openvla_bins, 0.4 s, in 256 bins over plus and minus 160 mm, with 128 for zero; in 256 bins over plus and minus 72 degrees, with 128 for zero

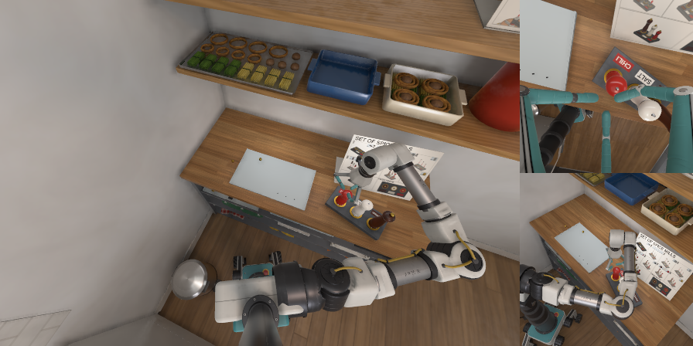R 412 93 902, 1 49 87, 81 51 -29, 30, tips 0 -22 167, 19 11 167, -18 10 167. Base. Camera 1010, -1 -49 -87

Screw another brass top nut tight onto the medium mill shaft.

66 102 169 128 103 84 44 128 128 128 128 128 128 128 128 128 128 128 128
